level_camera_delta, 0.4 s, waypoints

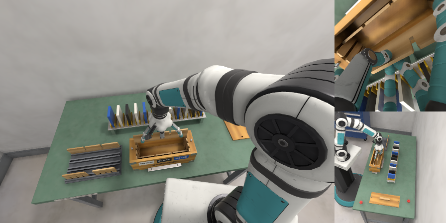R -28 625 360, 0 100 0, -16 0 99, 3, tips 0 -9 147, 90 -29 145, 6 8 147, -6 8 147, -90 -29 145. Base. Camera 826, 0 79 62, 100 0 0

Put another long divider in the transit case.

R502499500500501503497t500516490i500500500m490485489r507489493l500500500 B500500500
